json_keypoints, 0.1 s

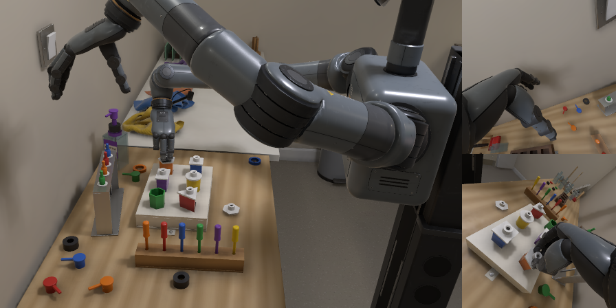R 609 -218 108, 2 -1 -100, -27 96 -1, 11, tips 16 34 123, 25 61 124, 6 60 124, -13 42 57. L 633 202 465, 1 0 -100, -94 -34 -1, 96, tips 17 13 122, 29 -106 123, 6 -107 125, -18 -107 121. Base. Camera 277 962 764, 10 -88 -47, -99 -14 6
{"right": {"points": [606.6, -217.4, 227.8, 612.9, -232.9, 108.0, 604.7, -203.4, 107.7], "thumb": [16.2, 33.6, 123.2], "index": [24.8, 61.0, 124.0], "middle": [5.6, 60.2, 124.3], "ring": [-13.5, 42.2, 57.0]}, "left": {"points": [631.8, 202.5, 584.5, 578.5, 182.3, 464.0, 687.5, 222.1, 465.0], "thumb": [16.9, 12.6, 122.0], "index": [29.1, -106.0, 123.5], "middle": [5.6, -106.9, 124.6], "ring": [-18.0, -107.0, 121.0]}, "base": [0.0, 0.0, 0.000]}

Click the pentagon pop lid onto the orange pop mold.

{"right": {"points": [607.7, -219.6, 210.7, 610.6, -229.8, 90.8, 605.2, -210.6, 90.7], "thumb": [18.6, 54.4, 115.6], "index": [23.8, 51.6, 121.1], "middle": [5.6, 49.8, 119.6], "ring": [-13.3, 41.5, 57.5]}, "left": {"points": [638.4, 200.5, 582.1, 584.5, 180.5, 461.9, 693.5, 220.3, 462.4]}}
